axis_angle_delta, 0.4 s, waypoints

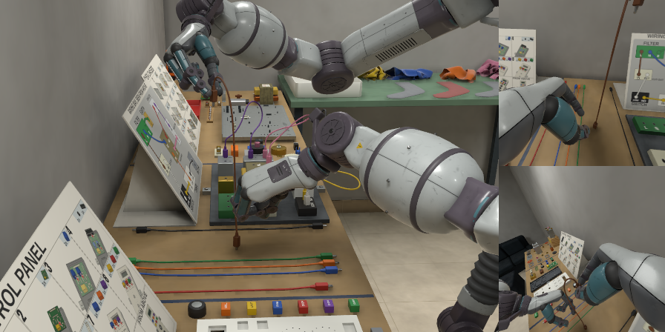R 685 4 339, -46 54 -70, 77 64 0, 0, tips 22 44 153, 24 73 156, 9 55 82. L 601 95 106, 18 -50 -85, -94 -34 0, 11, tips 21 -36 153, 23 -81 155, 9 -54 93. Base. Camera 658 1147 582, -4 -94 -34, -100 5 0

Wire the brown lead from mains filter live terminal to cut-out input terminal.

right position: 0.2 0.0 0.0; rotation: -0.12 -0.67 -0.73 0.2; thumb: 0.1 0.5 -0.1; index: 0.1 -0.5 -0.1; middle: 0.0 0.0 0.0
left position: 0.0 0.0 -0.1; rotation: 0.19 -0.95 0.24 0.1; gripper: 1.1; thumb: 0.0 0.0 0.0; index: -0.1 -0.1 0.0; middle: 0.0 0.1 0.0
base: 0.0 0.0 0.0
